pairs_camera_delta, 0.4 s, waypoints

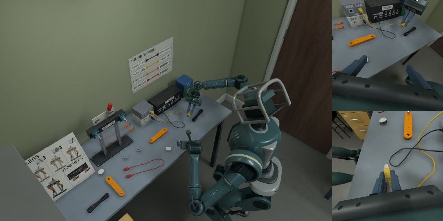R 172 18 1919, -28 95 15, -89 -31 32, 16. L 131 197 1650, -12 -7 99, 99 0 12, 110. Base. Camera 1443, -1 -71 -70

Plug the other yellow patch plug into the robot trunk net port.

R: position x=-25 y=-14 z=+13 rotation rx=+0.4 ry=+18.7 rz=+18.3 grip=-16 | L: position x=+0 y=+0 z=+0 | base forward=+0 left=+0 turn_left=+0.0
